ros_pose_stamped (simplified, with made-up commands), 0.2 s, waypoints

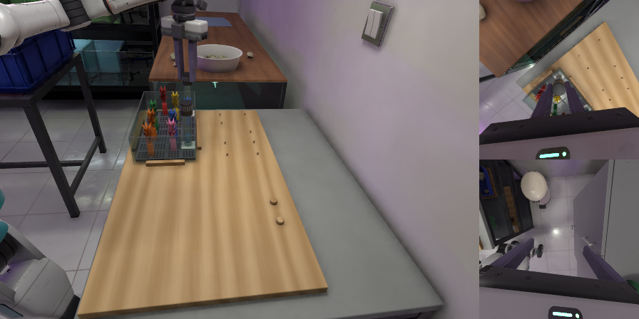R 460 -420 233, 0 0 -100, 0 -100 0, 128. L 326 651 164, 0 0 -100, 95 -30 0, 31. Base. Camera 542 -206 486, -3 81 -59, 100 8 6
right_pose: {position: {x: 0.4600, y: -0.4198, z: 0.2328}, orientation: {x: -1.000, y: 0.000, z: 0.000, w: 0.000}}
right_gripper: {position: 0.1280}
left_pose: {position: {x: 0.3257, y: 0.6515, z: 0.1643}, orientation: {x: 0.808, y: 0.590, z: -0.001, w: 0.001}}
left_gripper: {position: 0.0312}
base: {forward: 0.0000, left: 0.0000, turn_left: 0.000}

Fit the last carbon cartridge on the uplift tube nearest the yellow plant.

right_pose: {position: {x: 0.4601, y: -0.4199, z: 0.2326}, orientation: {x: -1.000, y: 0.000, z: 0.000, w: 0.000}}
left_pose: {position: {x: 0.3258, y: 0.6514, z: 0.1634}, orientation: {x: 0.808, y: 0.590, z: -0.001, w: 0.001}}
left_gripper: {position: 0.0000}
base: {forward: -0.0001, left: -0.0001, turn_left: 0.000}
